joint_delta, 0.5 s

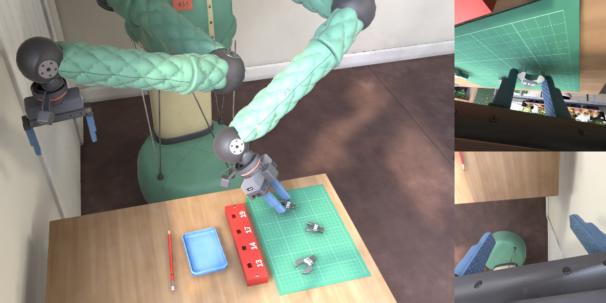R joints 82 -22 62 102 -86 -116 -76, 734 -498 253, 0 0 -100, 0 -100 0, 110. L joints 99 9 -116 84 65 -91 -53, 895 -26 26, 44 51 -74, -75 66 0, 37. Torso joints 516. Camera 1616 -460 945, -69 27 -67, 37 93 0

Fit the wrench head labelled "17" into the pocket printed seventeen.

L514504509505510490491490
